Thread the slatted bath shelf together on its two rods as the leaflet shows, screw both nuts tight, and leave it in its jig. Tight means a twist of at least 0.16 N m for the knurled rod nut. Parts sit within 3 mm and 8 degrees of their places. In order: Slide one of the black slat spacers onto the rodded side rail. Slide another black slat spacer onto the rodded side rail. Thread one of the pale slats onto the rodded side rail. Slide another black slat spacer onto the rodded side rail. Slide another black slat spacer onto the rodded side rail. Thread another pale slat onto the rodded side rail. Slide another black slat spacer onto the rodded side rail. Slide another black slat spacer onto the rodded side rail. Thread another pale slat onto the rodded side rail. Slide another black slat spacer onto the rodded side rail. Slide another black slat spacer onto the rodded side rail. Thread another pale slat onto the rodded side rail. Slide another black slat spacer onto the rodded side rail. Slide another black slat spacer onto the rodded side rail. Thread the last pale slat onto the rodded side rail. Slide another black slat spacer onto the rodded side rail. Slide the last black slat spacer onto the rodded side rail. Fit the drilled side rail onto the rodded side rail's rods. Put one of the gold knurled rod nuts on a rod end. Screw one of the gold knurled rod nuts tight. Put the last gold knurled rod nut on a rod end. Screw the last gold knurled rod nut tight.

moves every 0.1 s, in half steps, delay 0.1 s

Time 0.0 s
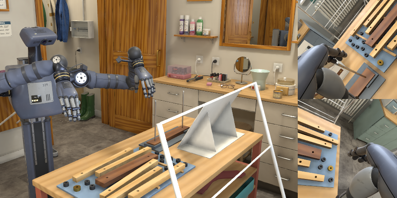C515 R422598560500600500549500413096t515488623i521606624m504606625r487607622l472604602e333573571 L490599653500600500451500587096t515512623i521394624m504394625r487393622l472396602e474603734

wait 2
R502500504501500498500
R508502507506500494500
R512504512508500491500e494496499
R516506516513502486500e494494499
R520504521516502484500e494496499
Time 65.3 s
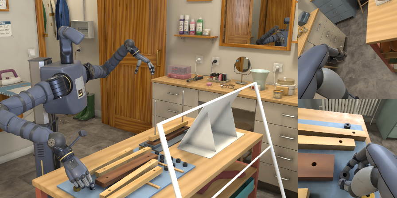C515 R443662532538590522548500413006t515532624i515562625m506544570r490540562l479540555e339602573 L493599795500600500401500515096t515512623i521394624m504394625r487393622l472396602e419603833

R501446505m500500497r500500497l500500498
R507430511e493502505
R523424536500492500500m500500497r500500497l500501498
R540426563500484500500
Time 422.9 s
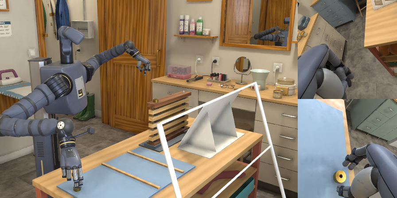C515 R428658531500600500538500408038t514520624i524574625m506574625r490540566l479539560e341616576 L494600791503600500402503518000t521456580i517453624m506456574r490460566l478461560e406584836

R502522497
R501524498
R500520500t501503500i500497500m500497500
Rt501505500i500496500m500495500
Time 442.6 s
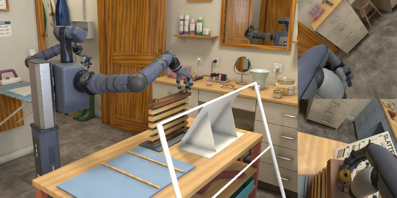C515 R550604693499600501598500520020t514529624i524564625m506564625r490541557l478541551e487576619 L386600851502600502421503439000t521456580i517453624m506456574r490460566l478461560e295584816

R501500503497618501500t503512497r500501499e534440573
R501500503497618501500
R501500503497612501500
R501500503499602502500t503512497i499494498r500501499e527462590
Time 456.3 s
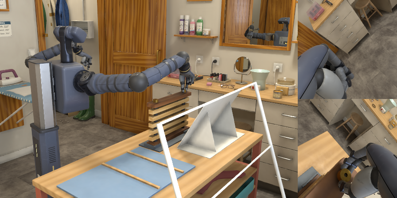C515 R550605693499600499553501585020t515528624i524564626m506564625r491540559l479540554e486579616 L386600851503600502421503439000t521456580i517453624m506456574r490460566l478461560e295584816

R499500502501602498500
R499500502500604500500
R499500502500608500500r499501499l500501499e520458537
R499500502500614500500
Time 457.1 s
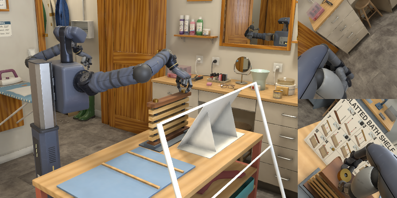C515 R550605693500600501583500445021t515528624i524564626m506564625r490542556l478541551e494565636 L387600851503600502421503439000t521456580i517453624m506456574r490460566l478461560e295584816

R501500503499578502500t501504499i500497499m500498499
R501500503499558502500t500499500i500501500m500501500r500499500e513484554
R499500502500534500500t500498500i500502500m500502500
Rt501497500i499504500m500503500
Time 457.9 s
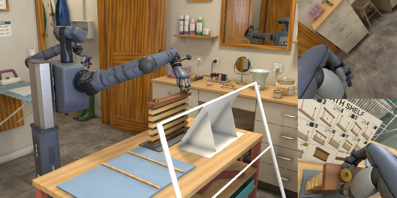C515 R550605693500600500543500410031t514524624i524570626m507570625r490542556l478541551e497562647 L386600851503600502421503439000t521456580i517453624m506456574r490460566l478461560e295584815

R500498500499498502500t501499500m500501500r500499506l500499503
R500498500500482500500r500499504l501498505
R500500500500462500500l500499503
R499500497500438500500r500501504l500500503
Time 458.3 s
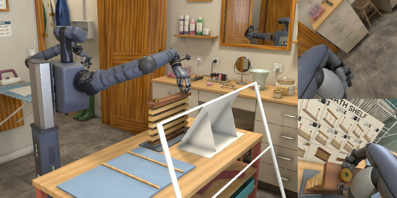C515 R550605693500600500555500416032t515523624i523571626m507570625r490540561l478540556e496562644 L386601851503600502421503439000t521456580i517453624m506456574r490460566l478461560e295584816

R499500497500418500500l500500502
R499498497501402498500e472530417
R499500497500390500500r500500502
R498500499500384500500r500499501l501500501
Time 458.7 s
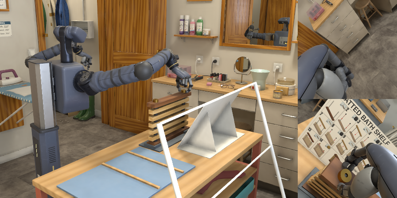C515 R550605693499600500596501471033t515523624i523571626m507570625r490541565l478540558e491569628 L386600851503600502421503439000t521456580i517453624m506456574r490460566l478461560e295584816

R501500498501384498500
R501500498503388499500r500499501
R501500498502394501500l500499501
R500500500500398500500
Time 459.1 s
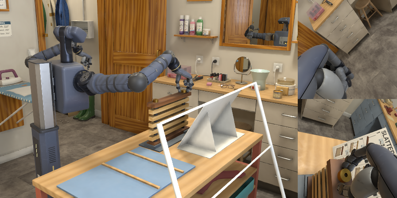C515 R549605693499600499587501550033t515523624i523571626m507570625r490540566l479540559e486579617 L386600851503600502421503439000t521456580i517453624m506456574r490460566l478461560e295584815

R500500500500398500500e498498499
R503500499502398501500
R503498499502400501500
R502502501502400501500t500503500i500494499m500496500
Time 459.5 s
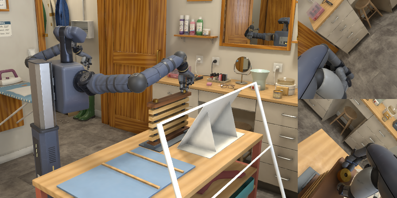C515 R550604692500600499530501595033t515523624i523571626m507570625r490540566l479539560e488577620 L386600851503600502421503439000t521456580i517453624m506456574r490460566l478461560e295584815

R502500501502400501500t500509500m500495500
R502500501501406498500t500509501i500494500
R499500502501424498500t500503500i500501500m500495500e532478568
R500500500500446500500i500499500m500499500
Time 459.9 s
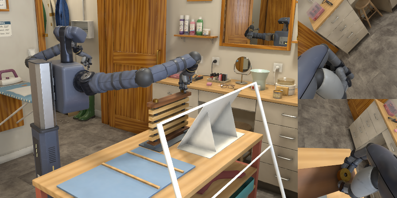C515 R550604693500600501466499594023t516528625i524566626m506566625r490540566l479539560e495573633 L387600851503600502421503439000t521456580i517453624m506456574r490460566l478461560e295584815

R500500500500470500500t500506498i500497499m500498499r500501498l500500498
R498500499498492499500t500512497i499494499m500496498r500500497l501500497
R498500499498518499500t500509498i499496499m500497499
R498500499500540500500t500510498i499495499m500496499r500500497l501501497
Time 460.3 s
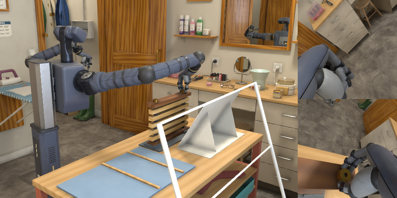C515 R550605693500600500458500591022t515528624i523565625m506565625r490540564l479539557e496572636 L387600851502600502421503439000t521456580i517453624m506456574r490460566l478461560e294584815

R498500499500566500500r500500497
R500500500500584500500i500496499m500495499l500500498
R500500500500596500500r500500497l500500498e460518430
R500500500500600500500
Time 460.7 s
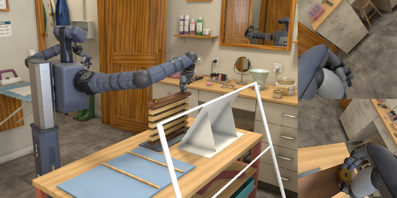C515 R550605693500600499514501599021t514529624i524565625m507565625r491540561l479539555e489576622 L386600851503600502421503439000t521456580i517453624m506456574r490460566l478461560e294584815

R500500500502602501500t502511497i499495499m499495498r500500497l500501498
R500500500502602501500t503512497m499494498l500501498
R499500502500602500500t503514496i499494498m499493497r499501498
R499500502500602500500
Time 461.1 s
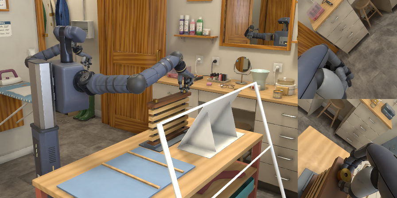C515 R550605693500600500577501564020t514529624i524565625m506564625r490540558l479540552e485579616 L386600851503600502421503439000t521456580i517453624m506456574r490460566l478461560e295584815

R501500503500604500500l500501499e511472520
R501500503500610500500r500501499
R502500501500614500500
R502500501499618502500e534438580
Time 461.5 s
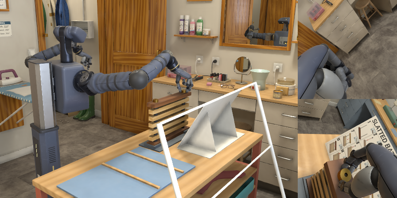C515 R549605693500600501600500490020t514529624i524564625m506564625r490541557l478541551e489572623 L386600851503600502421503439000t521456580i517453624m506456574r490460566l478461560e295584815

R502500501499616502500r500501499
R502500501497608501500
R502500501497596501500t502510497i499496499m500496498e526466587
R502500501499576502500t501503500i500499500m500499500
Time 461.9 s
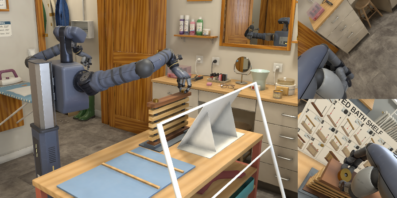C515 R550605693501600501564500423020t514529624i524564625m506564625r490542556l478541551e495563641 L386600851503600502421503439000t521456580i517453624m506456574r490460566l478461560e295584816

R500500500499554502500t500499500i500501500m500501500r500499501
R500500500499528502500t501498500i500503500m500502500
Rt501497500i500504500m500503500
R500500500499502502500t501496500i500504500m500504500
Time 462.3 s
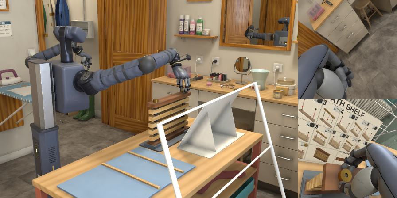C515 R550605693501600500543500410025t514526624i524567625m506567625r490541557l478541551e497561647 L387600851503600502421503439000t521456580i517453624m506456574r490460566l478461560e295584815

Ri500502500
Ri500502500r500499504l501498503
Rt501499500m500501500l500498505
Rr500501505l500499504
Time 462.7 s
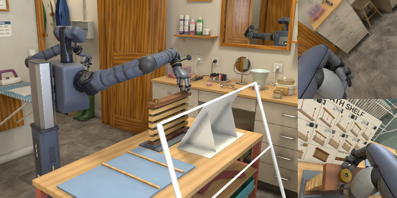C515 R550605693500600500543500410031t514523624i524570625m506570625r490540560l479540554e497561647 L386600851503600502421503439000t521456580i517453624m506456574r490460566l478461560e295584815

R498500499500496500500r500500505l500500502
R498500499500480500500m501501500l500500502
R500498500500458500500r500499503
R501498498500434500500l500500502e484510444
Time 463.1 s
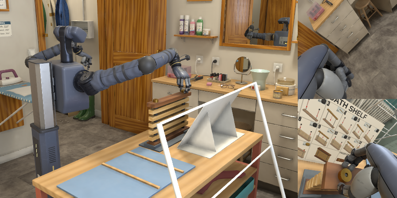C515 R550605693500600500556500417032t515523624i524570625m506571625r490540565l478540557e496562644 L386600851503600502421503439000t521456580i517453624m506456574r490460566l478461560e295584815

R499500497500416500500
R498500496502402501500l501500502
R498500499502392501500r500500501e469546415
R501500498500388500500
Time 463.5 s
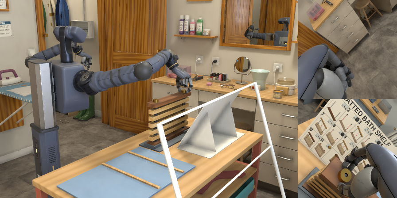C515 R550605693499600500596501472032t515523624i524570625m507571625r490540566l479539559e491569627 L386600851503600502421503439000t521456580i517453624m506456574r490460566l478461560e295584815

R500500500501386498500
R498500499501390498500
R501500498500396500500
R501500498502398501500
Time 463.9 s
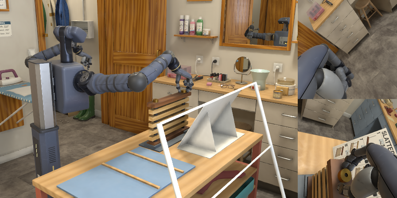C515 R549605693500600499587501550032t515523624i524570625m507571625r490540566l479539559e486578616 L386600851503600502421503439000t521456580i517453624m506456574r490460566l478461560e295584815

R503500499502400501500e500500500
R503500499502400501500
R502498501502398501500
R500502500500400500500t500505500i500496500m500495500
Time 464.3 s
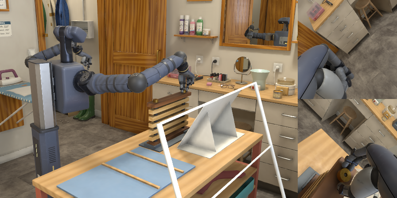C515 R550605692499600499530501595032t515523624i524570625m507571625r490540566l479539559e488577620 L386600851503600502421503439000t521456580i517453624m506456574r490460566l478461560e294584815

R500500500501404498500
R502500501500414500500m500495500e534472569
R502500501500434500500t500504500i500496500m500495500
R500498500500458500500t500499500m499500500
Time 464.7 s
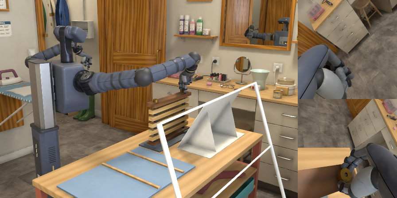C515 R550605693500600500470500595024t515527624i524566625m507566625r490540566l479539559e495572632 L387600851502600502421503439000t521456580i517453624m506456574r490460566l478461560e295584815

R498500499500480500500t500501500i499500500m500499500
R498500499500502500500t500506499i499499500m500498499r500500499
R501500498500526500500t501512497i499497499m500495498r500500497l500500497
R501500498500548500500t501509498i500497499m500496499
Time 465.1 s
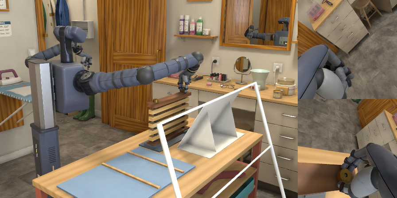C515 R550605693500600500469500595022t515528624i524566625m506565625r490540565l479540559e495573633 L386600851503600502421503439000t521456580i517453624m506456574r490460566l478461560e295584816

R498500499500572500500t501509498i500496499r500500497
R498500499500588500500m500495498r500500497l501500498
R498500499500598500500i499496499r500500497l501501498e462522438
R500500500500600500500t502511497i499495499m499493498r500500497l501501498
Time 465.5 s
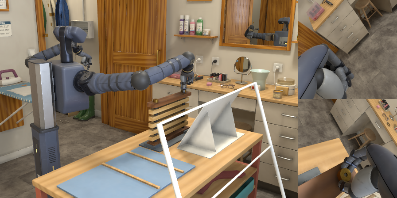C515 R550605692500600499529501596021t515529624i524566625m507565625r491540561l479540555e488577620 L386600851503600502421503439000t521456580i517453624m506456574r490460566l478461560e295584816

R499500502501600498500t502512496i499494498m499493497r500500497l500500498
R499500502501600498500t502513496l500500498
R499500502502602501500r500501497l500500498
R499498502502604501500m500494498l500501498e510470519
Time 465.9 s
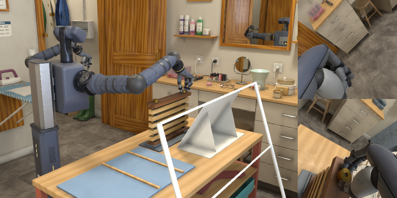C515 R550605692500600500585500552020t515529624i524565625m506564625r491540558l479540553e485579616 L386600851503600502421503439000t521456580i517453624m506456574r490460566l478461560e295584816

R501498503500608500500
R501498503498612499500r499501499
R501500503499614502500
R502500501499614502500e535442587
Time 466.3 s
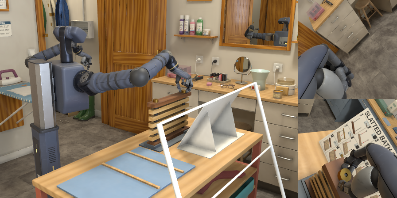C515 R549605693500600501597500475020t514529624i524565625m506565625r490541557l479541551e490569626 L386600851503600502421503439000t521456580i517453624m506456574r490460566l478461560e295584816

R502500501497608501500r500502499l500501499
R502500501497600501500t502512497i499495499r500501499e527460590
R502500501499582502500t501505499i499498500m500497499
R500500500499560502500t501500500i500501500m500501500r500499501l500499501
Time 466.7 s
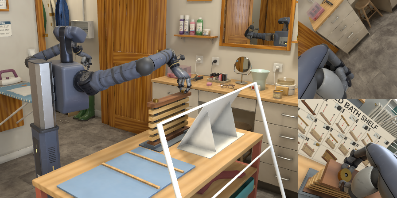C515 R550605693501600500557500418021t514529624i524565625m506565625r490542556l478542551e496561643 L386600851503600502421503439000t521456580i517453624m506456574r490460566l478461560e295584815

R500500500499536502500t501498500i500502500m500502500r500499501
Rt501497500i500503500m500503500
R500500500499504502500t501497500i500504500m500503500
Ri500502500
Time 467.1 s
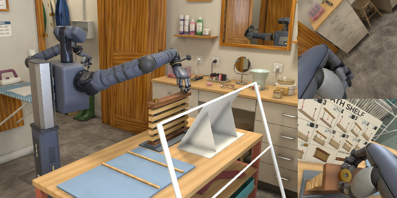C515 R550605693501600500543500410027t514525624i524568625m506568625r490541557l478541552e497561647 L386600851503600502421503439000t521456580i517453624m506456574r490460566l478461560e295584815

Rt500498500i500501500m500503500r500499502l501499502
Ri500501500r500500504l501498503
Rr500499503l501499505
R498500499500488500500t501499500r500500506l500499504
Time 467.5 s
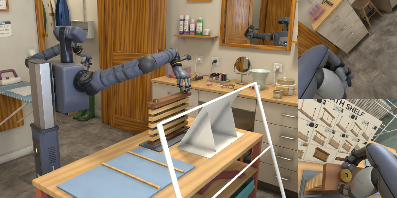C515 R550605693500600500543500410031t514524624i524570625m506571625r490541560l479539555e497561647 L386600851503600502421503439000t521456580i517453624m506456574r490460566l478461560e295584815

R498500499500470500500l500500503
R499500497500448500500e487504458
R501500498500430500500l500500502
R499500497500414500500
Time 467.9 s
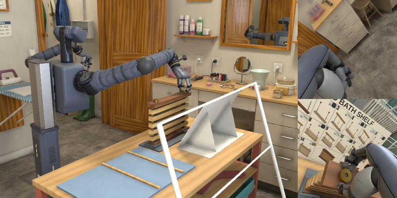C515 R550605693500600500572500430032t515523624i524570625m506571625r490540565l478539558e494562639 L386600851503600502421503439000t521456580i517453624m506456574r490460566l478461560e295584816

R499500497500404500500
R499500497500398500500e470546420
R501500498500396500500r500500501
R500500500502396501500
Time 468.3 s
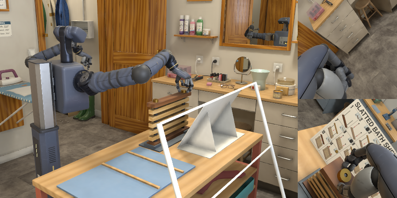C515 R550605693500600499600500496032t515523624i524570625m506571625r490540565l478539559e489572623 L386600851503600502421503439000t521456580i517453624m506456574r490460566l478461560e295584815

R500500500502396501500
R501500498501396498500
R502500497501398498500
R503500499502404501500e500500500
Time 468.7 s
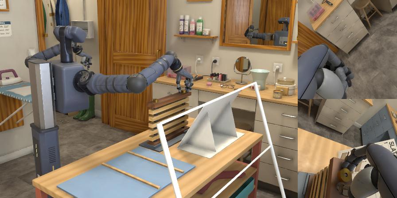C515 R550605692501600499575500566032t515523624i524570625m506571625r490540566l478539559e485579616 L386600851503600502421503439000t521456580i517453624m506456574r490460566l478461560e295584815

R503500499502412501500
R502500501502426501500
R502502501500444500500m500499500
R502500501500466500500t499508500i500492500m500491500
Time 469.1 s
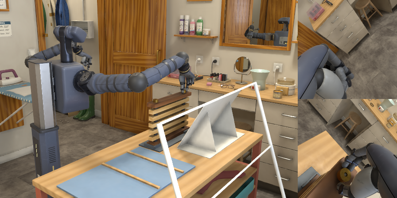C515 R550605693500600500530500595032t516523624i524570625m506571625r490540566l478539559e488577619 L387600851503600502421503439000t521456580i517453624m506456574r490460566l478461560e294584815

R500500500500486500500t500503500i500499500m500498500
Rt501517496i499493498m500493497r500500498l501500499
Rt503528490i498488496m500489495r500500497l501500497
Rt503532487i498485495m499486494
